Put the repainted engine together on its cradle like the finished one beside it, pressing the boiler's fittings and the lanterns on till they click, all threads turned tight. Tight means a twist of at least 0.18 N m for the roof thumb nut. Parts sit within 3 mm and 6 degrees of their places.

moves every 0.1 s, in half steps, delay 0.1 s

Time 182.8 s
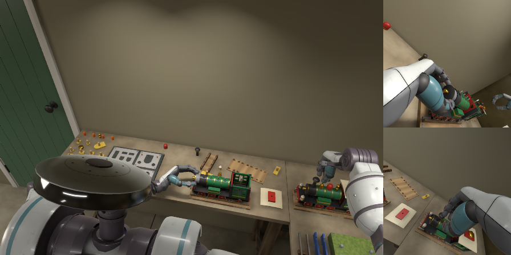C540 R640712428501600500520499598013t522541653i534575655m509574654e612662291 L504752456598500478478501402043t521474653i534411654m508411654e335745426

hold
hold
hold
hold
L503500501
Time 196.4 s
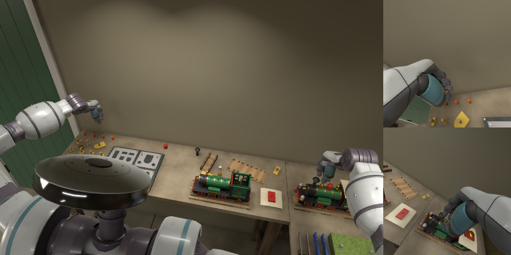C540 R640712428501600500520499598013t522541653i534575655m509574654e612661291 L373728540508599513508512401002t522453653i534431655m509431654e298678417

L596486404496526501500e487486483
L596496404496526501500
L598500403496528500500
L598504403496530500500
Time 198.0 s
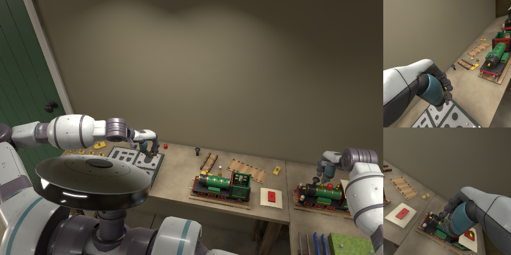C540 R640712428501600500520499598013t522541653i534575655m509574654e612662291 L459726470512599500432508427002t522453653i534431655m509431654e320674438

L628502454499528498500e599500570
L632500459499528496500e608500566
L631500463499526496500e611504561
L631500468499526496500e617504554
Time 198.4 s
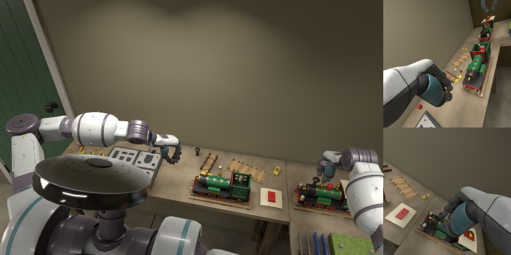C540 R640712428501600500520500598013t522541653i534575655m509574654e612662291 L486727461512599497419508442002t522453653i534431655m509431654e342674452

L632500471500526496500e618500547
L633500473500524496500e624502541
L633502473500522496500e624508534
L633502473500520496500e628510527
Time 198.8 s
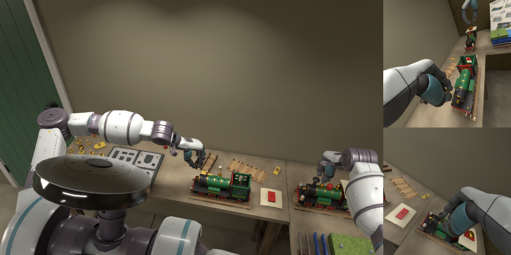C540 R640712428501600500520500598013t522541653i534575655m509574654e612662291 L513727455513599494410509457002t522453653i534431655m509431654e368674461

L629508475500518496500e625512519
L619514476500516496500e616516512
L585526483500512496500e581522506
L552530491500508496500
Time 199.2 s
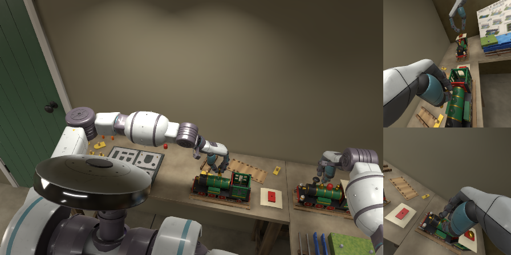C540 R640713428501600500520500598013t522541653i534575655m509574654e612662291 L537730449514599492406510468002t522453653i534431655m509431654e391676464

L523524498
L509512501
L502504499
hold
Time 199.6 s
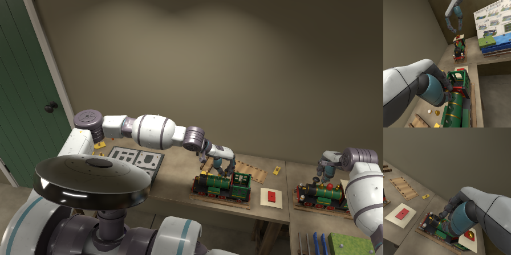C540 R640712428501600500520499598013t522541653i534575655m509574654e612662291 L540733449515599492406512469002t522453653i534431655m509431654e394679464

L500502500
hold
hold
hold
hold
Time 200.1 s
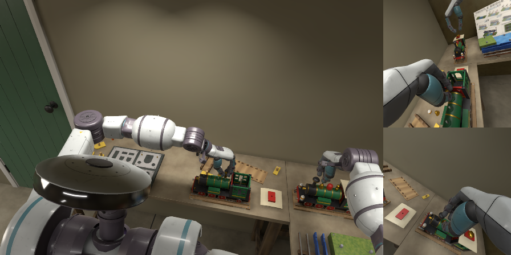C540 R640712428501600500520499598013t522541653i534575655m509574654e612662291 L540733449515599492406512469002t522453653i534431655m509431654e394679464

L499500498501502502500
L499502498503502503500
L501504497503500503500
L502506499
L500508500
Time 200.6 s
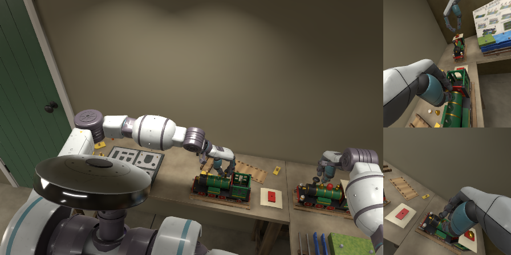C540 R640712428501600500520499598013t522541653i534575655m509574654e612662291 L540734449513599494405511470002t522453653i534431655m509431654e395679464

L498510501
L498510501
L500508500
L500508500
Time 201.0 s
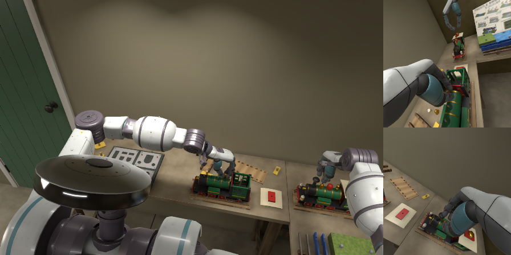C540 R640712428501600500520499598013t522541653i534575655m509574654e612662291 L540736449513599494405511470002t522453653i534431655m509431654e395680464

L500508500
hold
hold
hold
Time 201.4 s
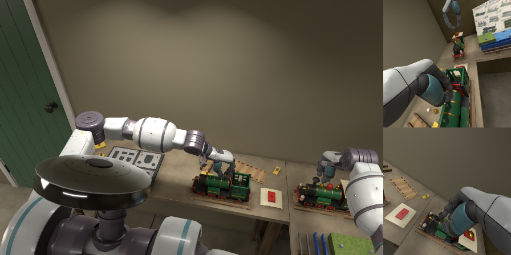C540 R640712428501600500520499598013t522541653i534575655m509574654e612662291 L540737449513599494405511470002t522453653i534431655m509431654e395681464

Lt500496499i500502499m500502499
Lt499500500i500501500m500501500
Lt500501500i500499500m500499500
hold
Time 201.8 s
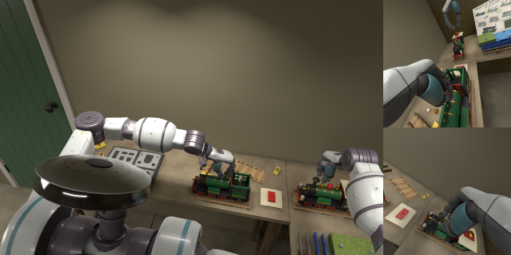C540 R640712428501600500520499598013t522541653i534575655m509574654e612662291 L540737449513599494405511470003t521454653i534431655m509430654e394681464

Lt500501500i500498500m500499500
Lm500498500
Lt500503500i500496500m500496500
Lm500496500
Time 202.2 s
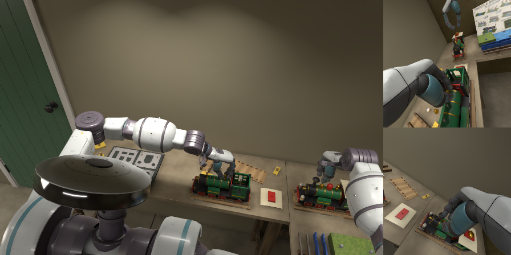C540 R640712428501600500520499598013t522541653i534575655m509574654e612662291 L540737449513599494405511470007t521455653i534429655m509428654e394681464

Li500497500
Lm500499500
L500488500t500503500i500497500m500498500
L500466500t500507500i500494500m500494500e500474500
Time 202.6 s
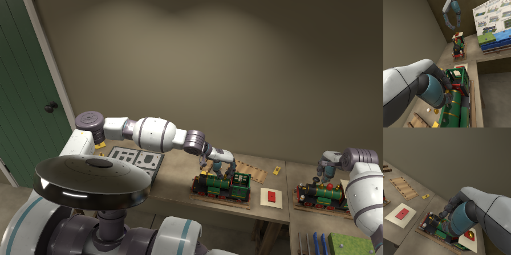C540 R640712428501600500520499598013t522541653i534575655m509574654e612662291 L540737449513599493405511470013t521458653i534425655m509425654e394681464

L476450505503500501500t500508500i500492500m500492500e478462500
L435452514503500503500t500506500m500494500e439462497
L395466522506500504500e399470493
L375480530508500503500e382476487
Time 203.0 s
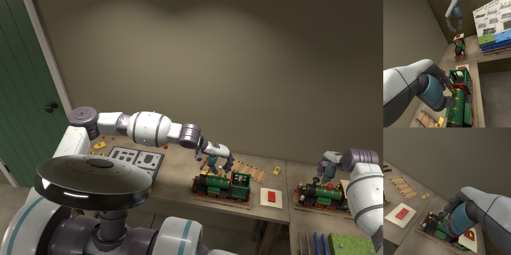C540 R641712428501600501520499598013t522541653i534575655m509574654e612661291 L529727451512599496405510470029t521466653i534417655m509417654e383673464

L369494537508500505500e382486481
L373500550509500507500e379488475
L384502565510500509500e393488472
L394502583510498509500e408490471
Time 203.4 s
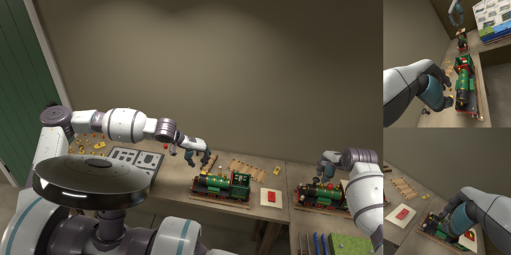C540 R640712428501600501520499598013t522541653i534575655m509574654e612662291 L503727461509600504405509470029t521466653i534417655m509417654e359671459

L406502597509498507500e426492472
L417500608509498507500
L425504614507500508500
L434500619509500507500
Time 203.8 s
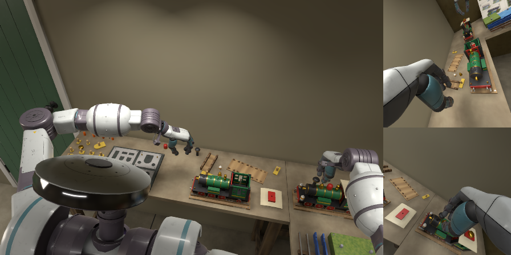C540 R640712428501600501520499598013t522541653i534575655m509574654e612661291 L485727483504599510405507470029t521466653i534417655m509417654e346670454

L441500623e479502491
L444502624505498502500e487502494
L444508624e495508498
L446522623
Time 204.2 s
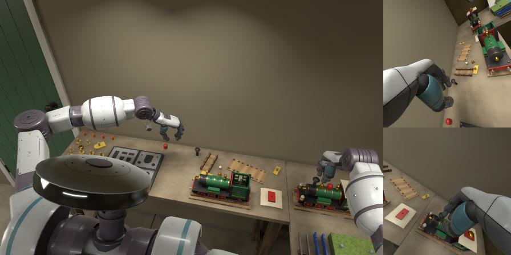C540 R640712428501600500520499598013t522541653i534575655m509574654e612661291 L473728508501599513405505470029t521466653i534417655m509417654e342672452

L451544615
L458576599501500502500
L468598578e513552506
L477614553e515552507
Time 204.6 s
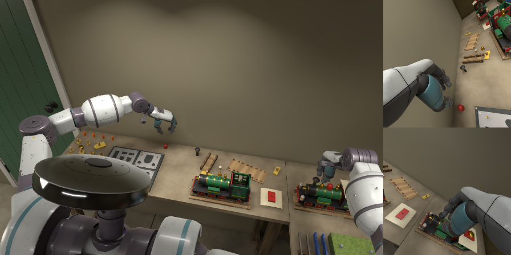C540 R640712428501600500520499598013t522541653i534575655m509574654e612661291 L464741529501599513405505470029t521466653i534417655m509417654e345681454

L487610528e512550504
L496584512e509540501
L499554503e504524499
L499530498
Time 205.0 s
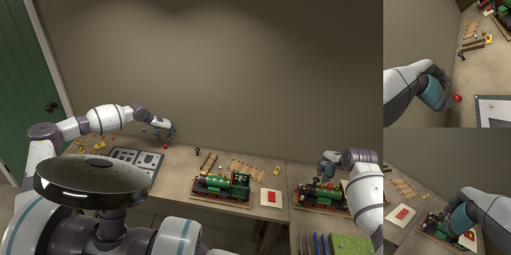C540 R640712428501600500520499598013t522541653i534575655m509574654e612661291 L462759533501599513405505470029t521466653i534417655m509417654e347689454

L500514500
L500504500
hold
hold
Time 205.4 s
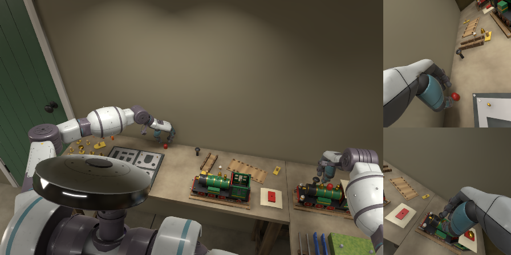C540 R640712428501600500520499598013t522541653i534575655m509574654e612661291 L462760533501599513405505470029t521466653i534417655m509417654e347690454

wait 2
L500512500
L500526500
L500538500
L500540500
